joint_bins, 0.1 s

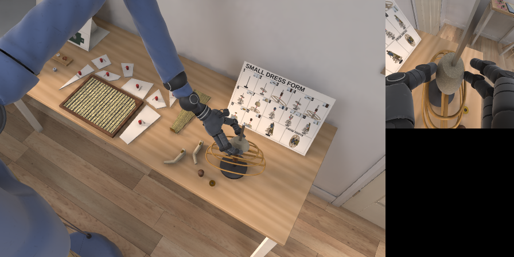R joints -37 110 -77 112 -28 -18 -18, -275 -887 981, -75 -31 -59, -47 87 14, 58, tips 0 -37 177, 15 50 178, -15 38 179. Torso joints 856. Base. Camera -600 -327 2087, 38 -36 -85, -69 -73 0

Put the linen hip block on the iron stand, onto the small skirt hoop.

128 128 128 128 128 128 128 106 128 126 128 128 129 128 128 129 127 128 128 128 128
